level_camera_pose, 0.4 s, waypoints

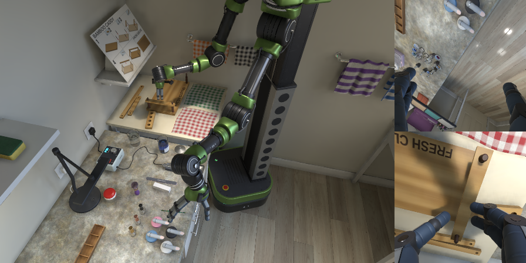R -238 1084 1336, -8 100 5, 10 6 -99, 29, tips 0 -24 145, 12 23 146, -12 23 146. L -27 940 441, -25 88 -41, 93 33 15, 126, tips 0 75 145, 12 -74 147, -12 -74 147. Base. Camera 1219, 0 73 68, 100 0 0
R441771584492600505510506401029t500500500i500500500m500500500 L493735360475588459593533515126t500500500i500500500m500500500 B500500500

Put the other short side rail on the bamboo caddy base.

R437771588483598507540513409028i500499501m500499501
